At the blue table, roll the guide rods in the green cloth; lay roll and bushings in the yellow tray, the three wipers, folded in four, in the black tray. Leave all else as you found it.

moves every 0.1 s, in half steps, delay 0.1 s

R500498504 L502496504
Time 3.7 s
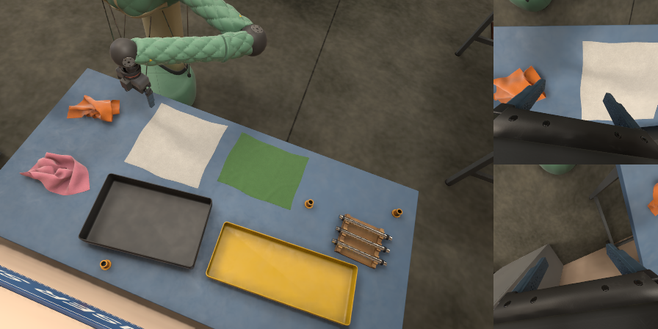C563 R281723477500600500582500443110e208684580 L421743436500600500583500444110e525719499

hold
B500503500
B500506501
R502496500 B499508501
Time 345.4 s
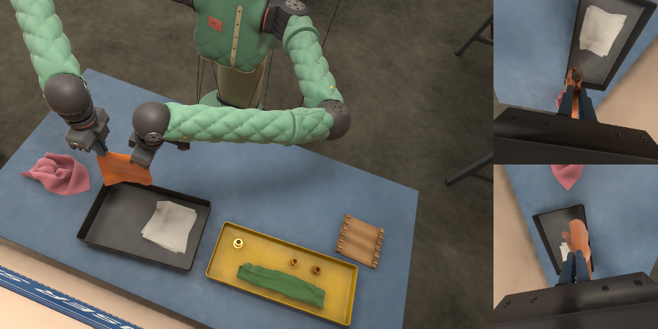C563 R419698354505599490523508597004e364638475 L446703350472596501475494403012e578681383

R527494558504500498500 L517518558510504520500
R525496556504500498500 L517518556510502520500
R525496556504502500500 L517518556510502520500
R525498556504502500500 L517520556510502520500e544550505
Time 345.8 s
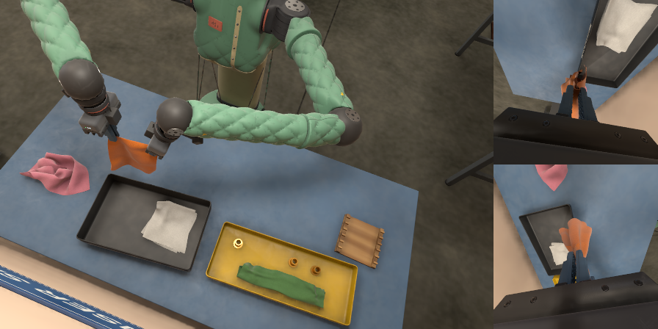C563 R425697367505600493524505597004e360635482 L451708363457590508474497403012e593692384

R527496558504500498500 L515520558510502520500e544550507
R527496558 L513518558510502522500e544550509
R525498558502502498500 L513520558512502522500e546554511
R525496556 L511520558510502522500e544556511
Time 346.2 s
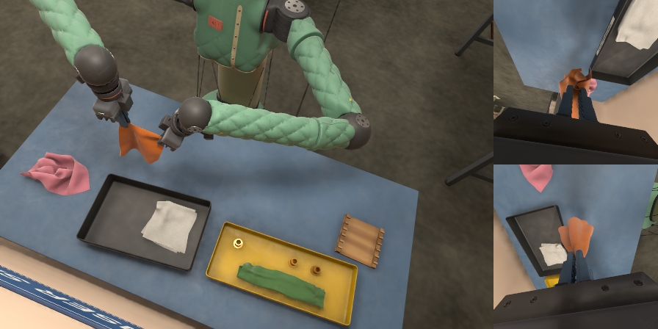C563 R430697378506600495524504597004e358633487 L453712374445583514474499404012e602699385

R525496556504500500500 L507520558510502524500e538558512
R525498554504500500500 L505520556510502524500e538556514
R525498554e498494510 L505520556510502524500e534554514
R523496552502502498500 L503518556510502522500
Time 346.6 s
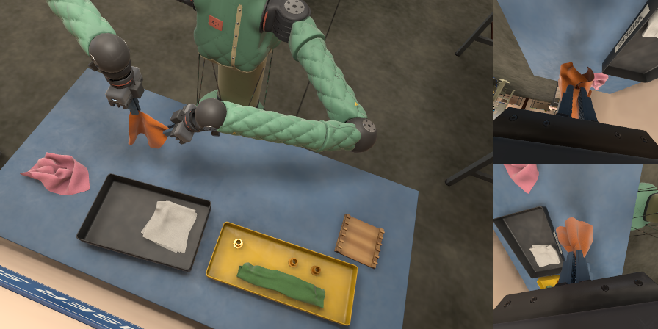C563 R436697389506600497525502597004e356630491 L455716386432571520473501404012e612709389

R521498548 L501520550508502520500
R517492540 L495512542508502520500
R514498534 L494514534506500518500
R512496530 L492512530506500516500
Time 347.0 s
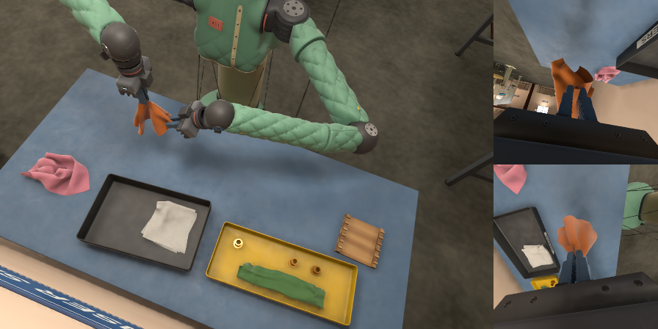C563 R440697398507600497525501597004e355629496 L455720395423558524471502404012e618718392

R508496526 L492508524504500512500
R504496520 L492506520502500510500
R502496516 L494504512502500506500
R502496510 L496502508
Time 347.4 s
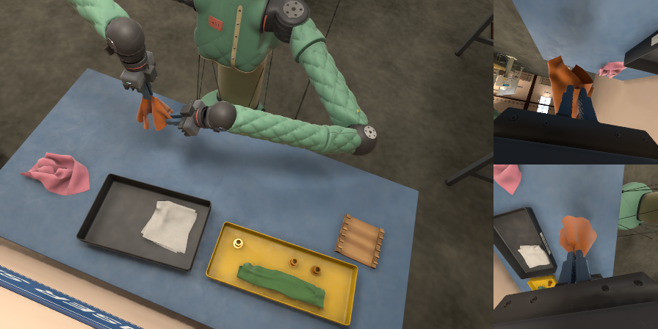C563 R442697403507600497525501597004e354628498 L453722400417550525472502404012e620724394

L498500504500500502500
R500496504
L498500502
hold
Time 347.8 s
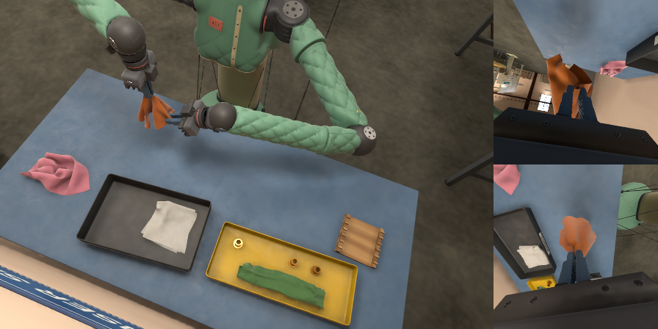C563 R442698404507600498525501597004e354628499 L453722400416549526472502404012e621726394

hold
hold
hold
hold
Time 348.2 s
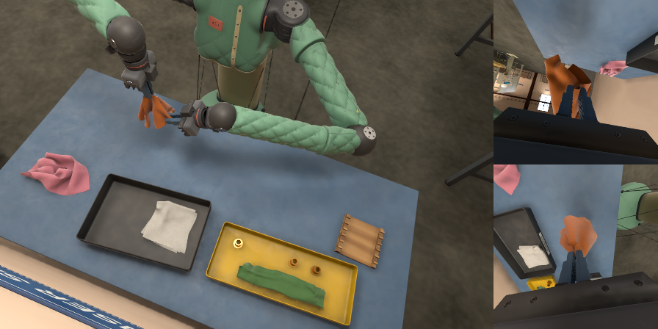C563 R442697404507600498525501597004e354628499 L453723400416549526472502404012e621726394

hold
hold
hold
hold
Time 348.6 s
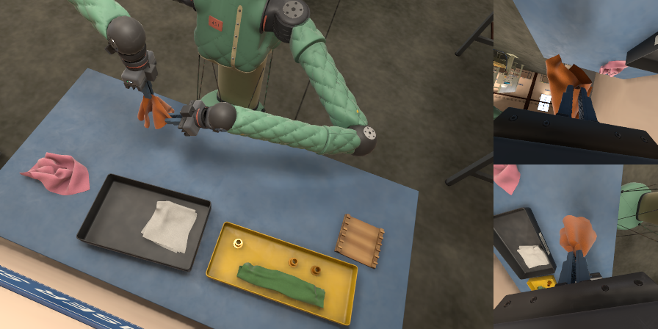C563 R442697404507600498525501597004e354628499 L453723400416549526472502404012e621726394

hold
hold
hold
hold
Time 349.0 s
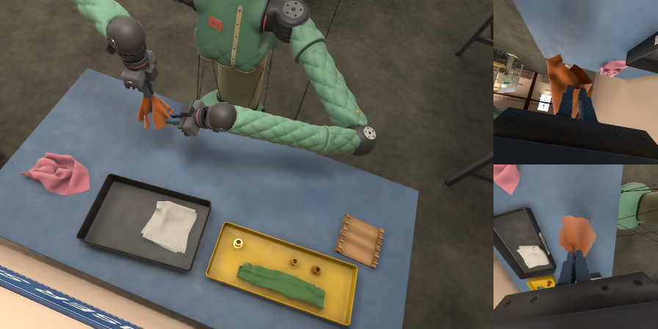C563 R442697404507600498525501597004e354628499 L453723400416549526472502404012e621726394

hold
hold
hold
hold
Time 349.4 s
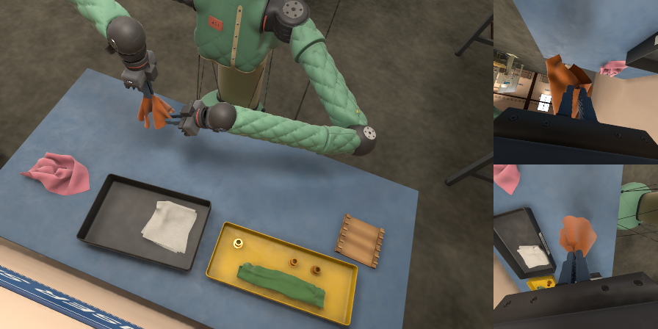C563 R442697404507600498525501597004e354628499 L453723400416549526472502404012e621726394

hold
L502496500498502494500
R496496504 L508494498496502490500
R494498504500500498500 L514488496494500484500e492466492
R494502504500500496500 L520482494492500478500
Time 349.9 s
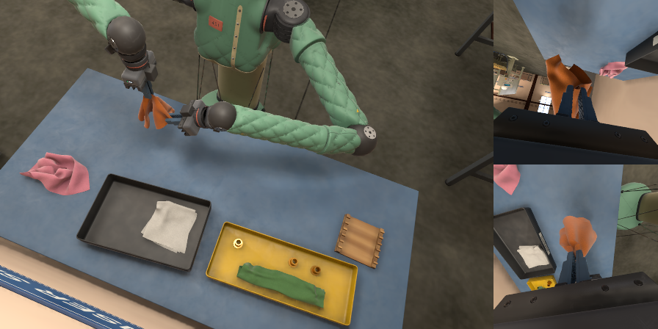C563 R442697404507600498525501597004e354628499 L454722400418552526471502404012e620724394

R494502502498500496500 L526474490490500472500
R494504502498500496500 L528470490488500468500
R498506502498500494500 L528466490488502466500
R500508502496500490500 L526466492488502466500
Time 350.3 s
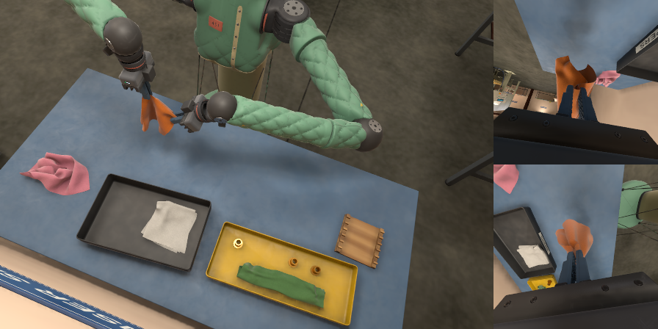C563 R441699403509600497525501597004e352630500 L459718398429567522471501404012e619713392

R502510500494500486500 L526462492488500466500
R504510500494500482500 L524458494488500466500e466436488
R508512500494500480500 L524456496488500466500e462430490
R510510500492500478500 L520458496490500466500
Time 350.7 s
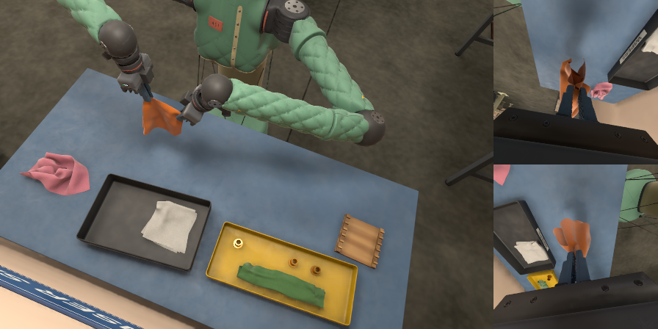C563 R442701403519598494526501597004e348635501 L465710396448584516471501404012e614699390

R512510500492500476500 L518458496490500470500
R512510498490500472500 L512458498490500472500
R518510496490500470500 L512458498492500474500
R522510494488500468500e468558500 L510458498492500476500
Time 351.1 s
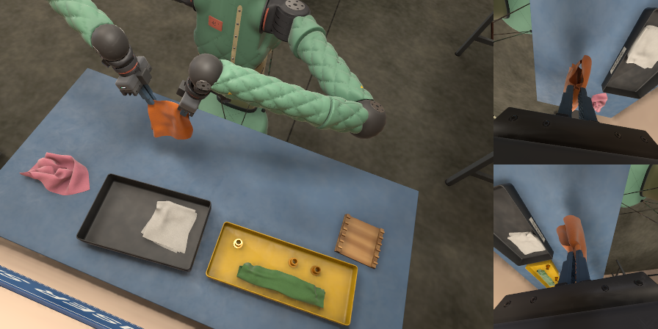C563 R444704402535593489526502597004e341643503 L469702394469594510471501404012e607686389

R526508494488500466500e472558498 L510462498492500478500
R528506494488500466500e472564496 L508462500492500478500
R528506492490500468500 L506464500492500480500
R528504490490500468500 L504466500492500482500
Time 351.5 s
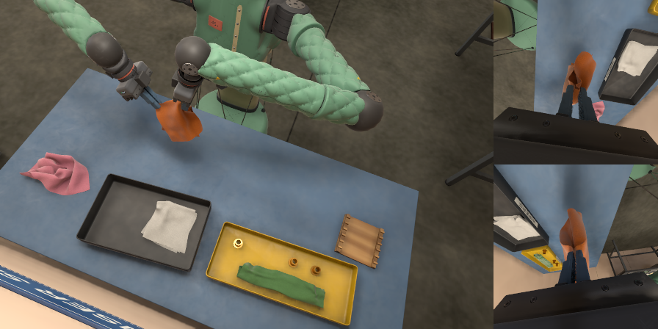C563 R449706401557580482526503596004e334655505 L471694394485599506472501404012e600675388

R530504490490500468500 L504470500494500482500e468460504
R530502492490500472500 L502472502496500484500e472454508
R526500494492500478500 L502474502496500488500e480458508
R524500496494500482500 L504478502496500490500e484464508
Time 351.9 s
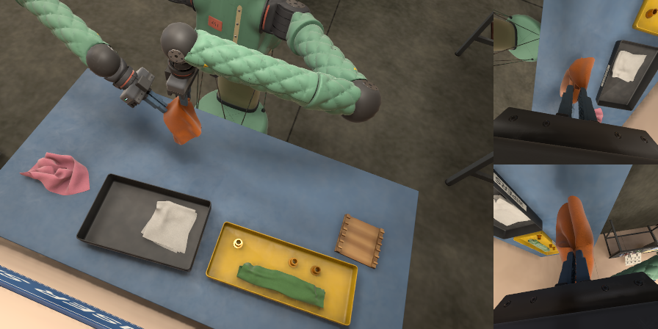C563 R455708398573564478527503596004e330667504 L471688393499600502472501404012e594665390

R518500498494500488500 L504486502496500494500e488470508
R512498498496500492500 L502494500498500496500e492480506
L502494500e494492502
hold
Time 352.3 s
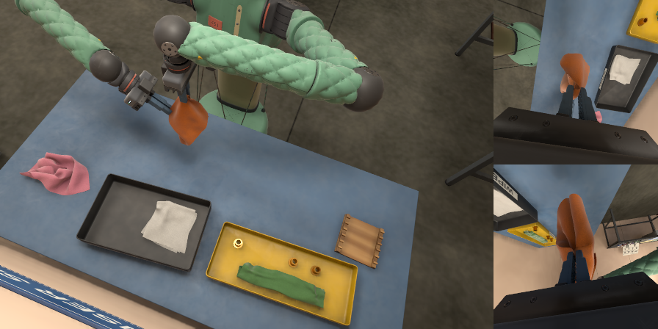C563 R458708397579556475527504596004e328673503 L471685393504600499472501404011e592657392

hold
hold
hold
R502498502500500500540
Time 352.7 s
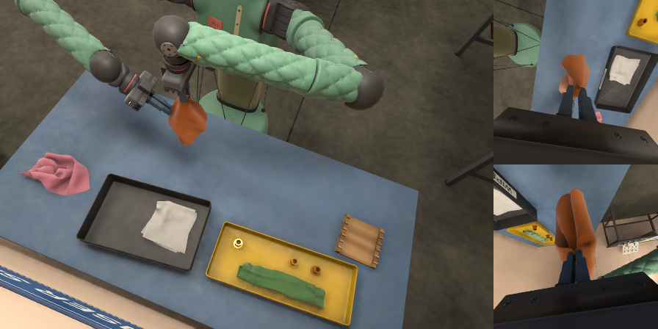C563 R458708397580555475527504596004e328674503 L471685393504600500472501404011e592657392

R502498502500500500540
R502498502500500502540
R502498502500500502540
hold
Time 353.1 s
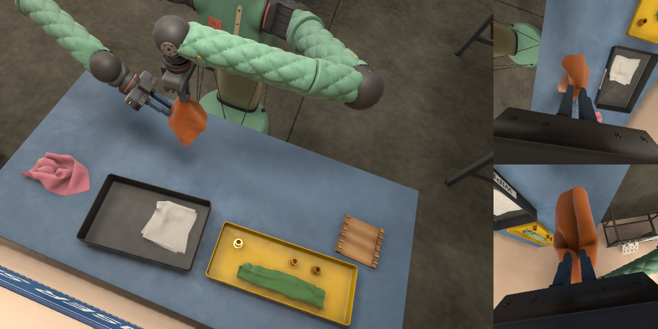C563 R458708397579556475527504596027e328673503 L471685393505600500472501404011e592657392

hold
hold
hold
R500494504
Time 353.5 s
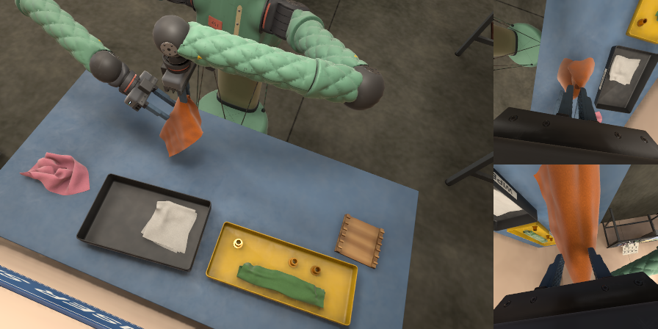C563 R458708397579556475527504596046e328673503 L471685393505600500472501404011e592657392

R492492506
R476488510
R460484515
R450490521
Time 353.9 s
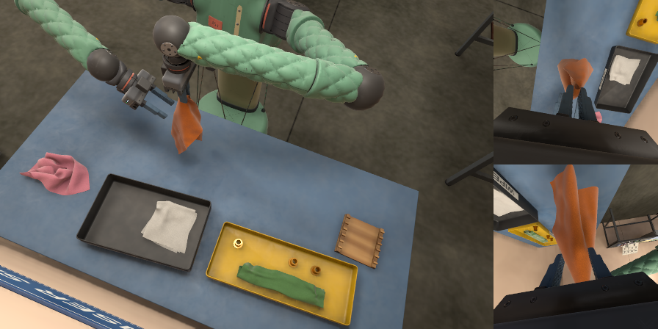C563 R456707398579556475527504596046e327674505 L471685393504600500472501404011e592657392

R446504523
R450518523
R452528521
R454532521
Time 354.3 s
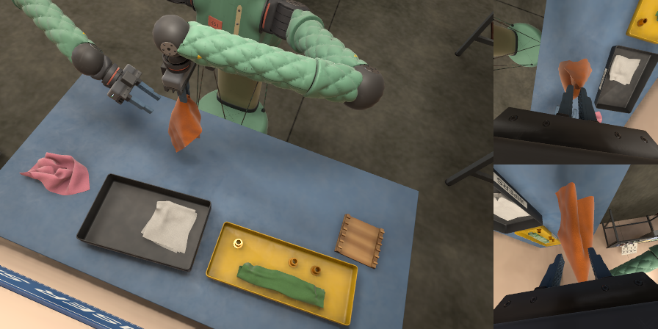C563 R444708403579556475527504596046e322678515 L471685393505600499472501404011e592657392

R458534519500500500500
R462538520
R464542518
R470548516
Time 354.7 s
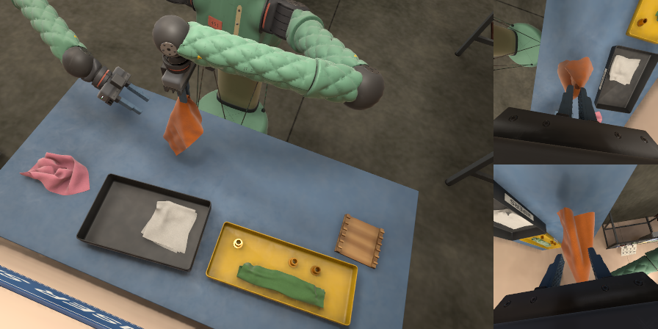C563 R434716406579556475527504596046e319685524 L471685393505600500472501404011e592657392

R476554512
R484558508
R490558506e498522498
R496552504
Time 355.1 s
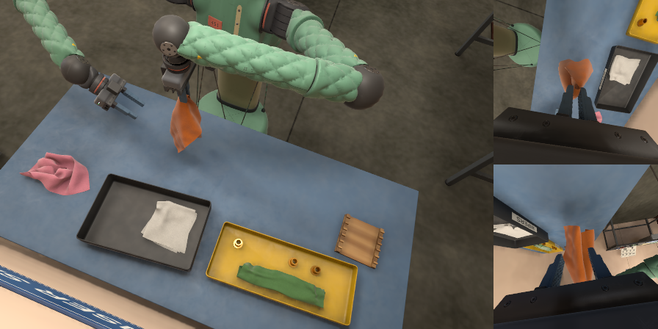C563 R428728409579556475527504596046e317691529 L471685393505600499472501404011e592657392

R498544504
R498532504
R500518502
R500508502
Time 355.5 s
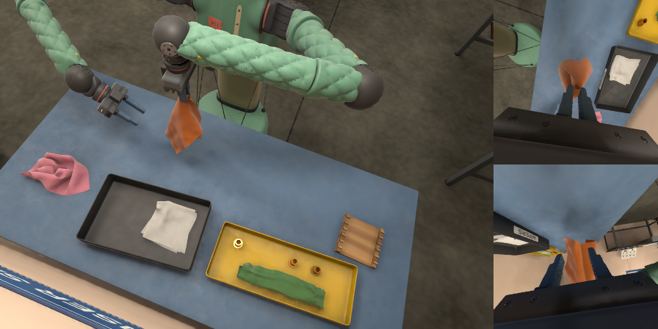C563 R427738409579556475527504596046e316695529 L471685393505600500472501404011e592657392

R502502502
hold
hold
hold
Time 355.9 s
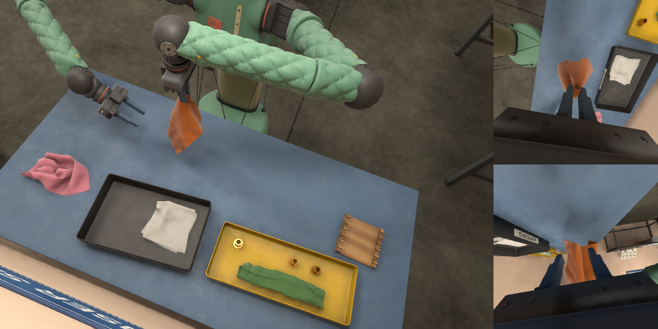C563 R427739409579556475527504596046e316695529 L471685393505600499472501404011e592657392

hold
hold
hold
hold
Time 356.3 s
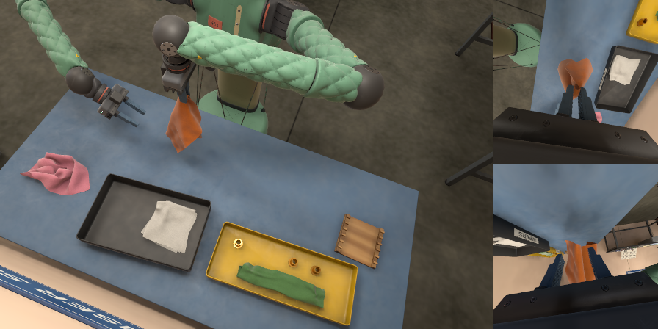C563 R427739409579556475527504596046e316695529 L471685393505600500472501404011e592657392

hold
hold
hold
hold
